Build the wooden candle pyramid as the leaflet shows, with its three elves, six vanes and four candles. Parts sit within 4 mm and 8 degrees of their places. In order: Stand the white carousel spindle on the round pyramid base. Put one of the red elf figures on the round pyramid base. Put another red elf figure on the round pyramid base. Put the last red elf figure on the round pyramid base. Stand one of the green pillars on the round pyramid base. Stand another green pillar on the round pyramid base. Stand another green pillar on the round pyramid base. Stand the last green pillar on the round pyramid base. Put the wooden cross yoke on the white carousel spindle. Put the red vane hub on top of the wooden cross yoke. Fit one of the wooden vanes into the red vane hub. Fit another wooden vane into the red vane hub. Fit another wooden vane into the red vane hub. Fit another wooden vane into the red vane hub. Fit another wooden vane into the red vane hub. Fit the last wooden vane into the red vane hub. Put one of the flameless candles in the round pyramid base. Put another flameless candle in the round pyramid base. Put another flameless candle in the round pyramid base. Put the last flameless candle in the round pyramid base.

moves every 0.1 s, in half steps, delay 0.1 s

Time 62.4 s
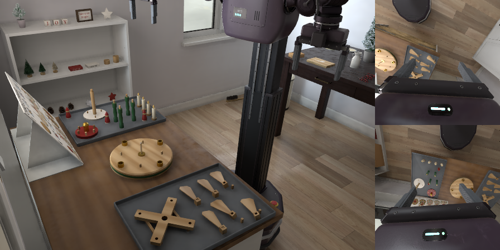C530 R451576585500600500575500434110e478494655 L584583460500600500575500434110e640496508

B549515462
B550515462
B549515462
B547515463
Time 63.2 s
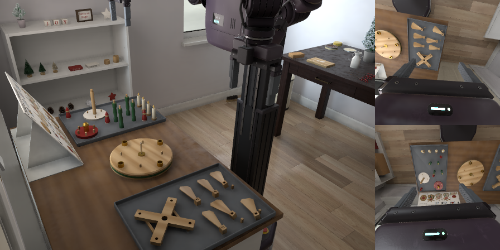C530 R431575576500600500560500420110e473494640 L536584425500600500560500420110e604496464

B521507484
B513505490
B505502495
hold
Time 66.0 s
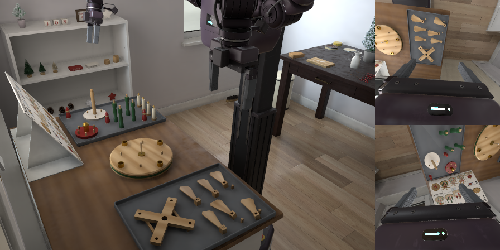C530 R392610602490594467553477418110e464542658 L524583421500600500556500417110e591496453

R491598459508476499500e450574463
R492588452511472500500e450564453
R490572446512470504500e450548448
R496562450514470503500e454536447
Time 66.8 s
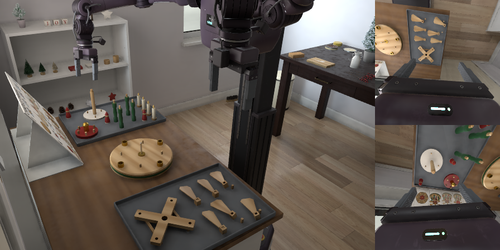C530 R387639582497598483582492444110e446560639 L525583420500600500556500417110e592496453

R497508482508486503500
R498504490505492502500
hold
R503498501
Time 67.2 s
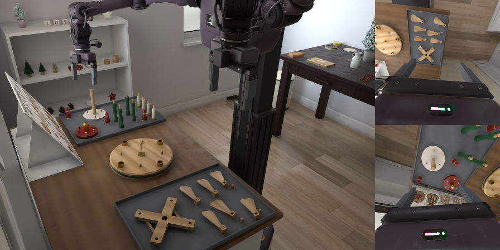C530 R386641579497599486586496449110e444560635 L525583420500600500556500417110e592496453

hold
hold
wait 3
R504498500
hold
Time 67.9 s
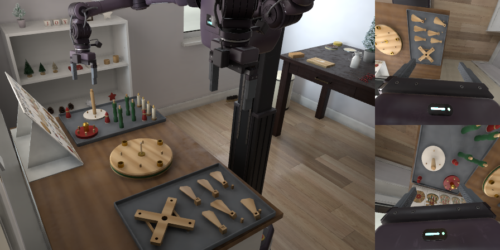C530 R386641579497599486586496449110e444560635 L525583420500600500556500417110e592496453

R504496500
hold
R503498501
R504496505503498501460
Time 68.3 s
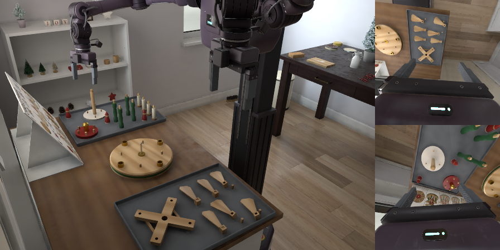C530 R386640579497599486586496449110e444560635 L525583420500600500556500417110e592496453

R508490514506496500460
R512494525512494498460e493488492
R514516537516492498500e493488492
R514534537516492498500
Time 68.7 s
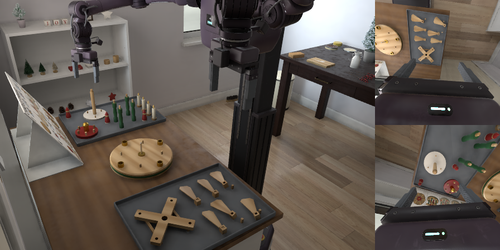C530 R388640583498600493588498452108e444559635 L525583420500600500556500417110e592496453

R509542524510496498460
R506542511506498498460
R503530503502498499460
R503518503
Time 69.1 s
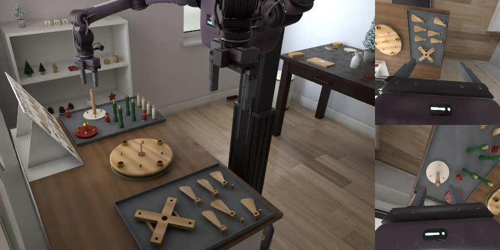C530 R389650588500600500590500455043e443560633 L524583420500600500556500417110e592496453

R503506501
R504500500
hold
hold
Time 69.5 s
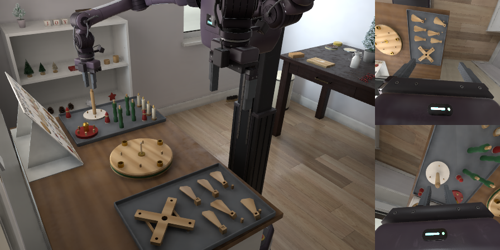C530 R389651588500600500590500455032e444561634 L525583420500600500556500417110e592496453

R502516499
R504534499502500499500
R504544500
R502546499
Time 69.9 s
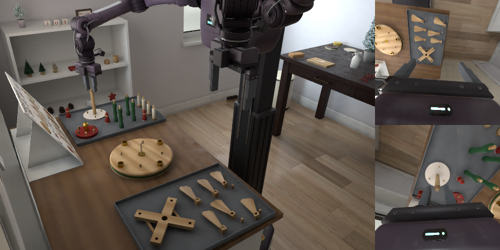C530 R389656588500600501590500455032e443562632 L525583420500600500556500417110e592496453

R503544501
R504536500
R503528501
R502518499
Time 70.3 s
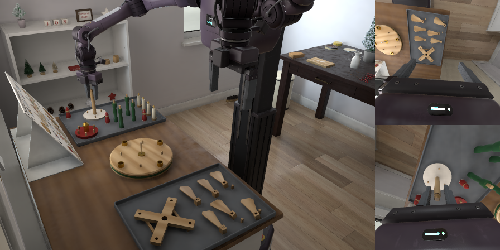C530 R389666588500600501590500455032e443567629 L525583420500600500556500417110e592496453

R504508500
hold
hold
hold
R500498500500500500468
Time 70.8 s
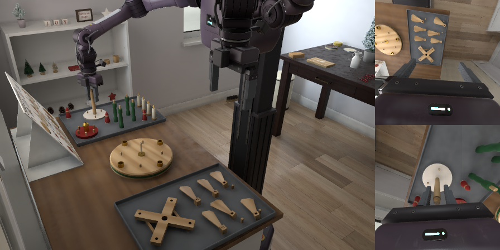C530 R390668588500600501590500455032e443567629 L525583420500600500556500417110e592496453

hold
hold
hold
hold
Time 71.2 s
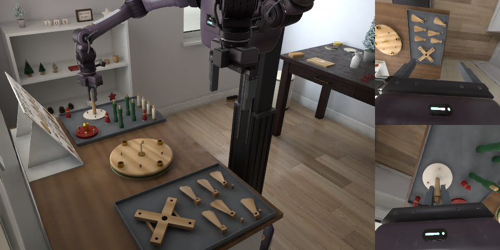C530 R389668588500600501590500456015e443567629 L525583420500600500556500417110e592496453

hold
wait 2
R503476501
R503452501
R504432500
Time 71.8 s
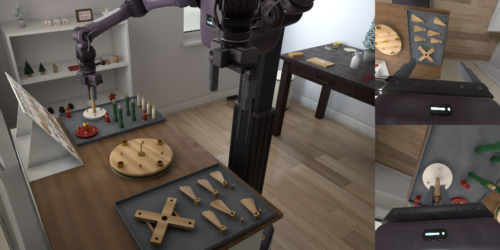C530 R389663588500600501589500455015e443565630 L524583420500600500556500417110e592496453

R504420499
R507408495
R512404487e497458508
R528416466e494452502
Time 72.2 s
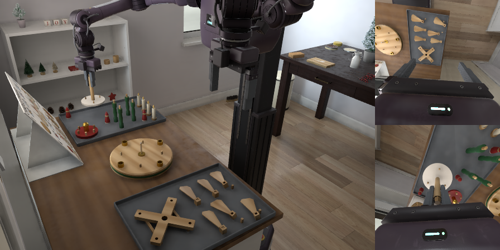C530 R390643587500600500590500456015e443558634 L525583421500600500556500417110e592496453

R543436445e490460491
R557464429e486470480
R562488421e482476470
R563502418e479476461
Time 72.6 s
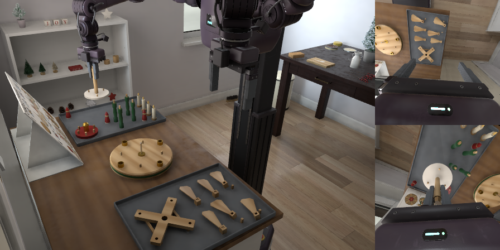C530 R400635574500600501590501455015e442551633 L525583420500600500556500417110e592496453

R563504418e479472455
R566504419e478470446 Le493500498
R566504419e477468440
R564504420498498501500e479468429
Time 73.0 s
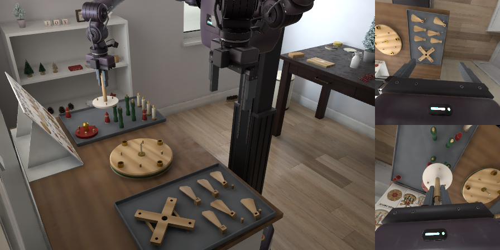C530 R414636556500600501590501455015e438545624 L525583420500600500556500417110e592496453

R564504420e482480430
R564506420e485498427
R564506420e488506419
R564504420
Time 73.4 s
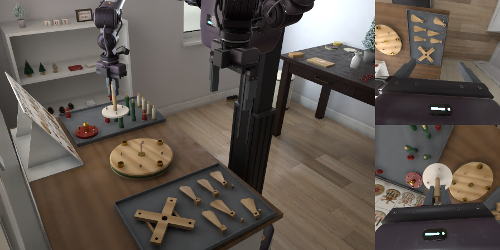C530 R428638538499600501590501456015e434541608 L525583420500600500556500417110e592496453

R564504420499498498500
R565506422e504492404
R562504421e510488407
R559504424e514502413
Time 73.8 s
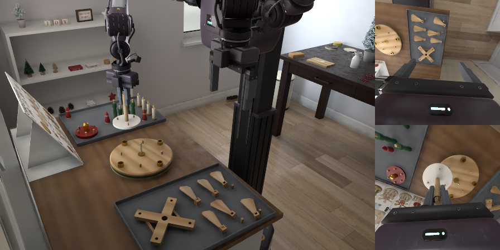C530 R443639520500600501590500457015e433541590 L525583420500600500556500417110e592496453

R557506431e516512423
R548508441e518514433
R536512454e519514444
R525514471
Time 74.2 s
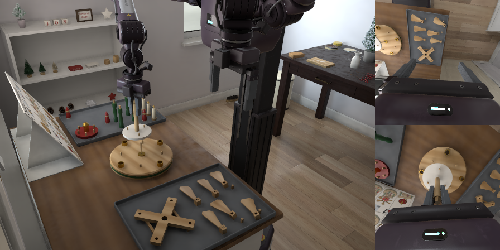C530 R455642504500600501590500457015e438543569 L525584420500600500556500417110e592496453

R515516484
R507520495
R503520501
hold
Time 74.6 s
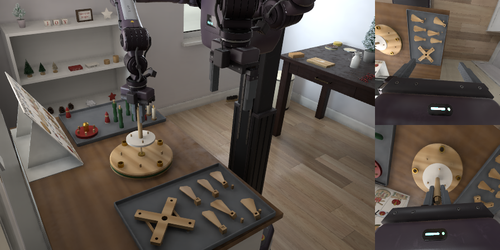C530 R457645501500600500590500457015e439546566 L525583420500600500556500417110e592496453

R501502504
hold
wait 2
R500498504
R498498507
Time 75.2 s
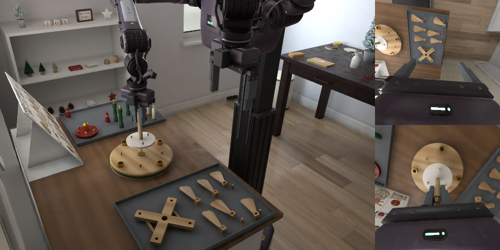C530 R457646501500600500590500457015e439547566 L525583420500600500556500417110e592496453

R498498507
hold
hold
hold
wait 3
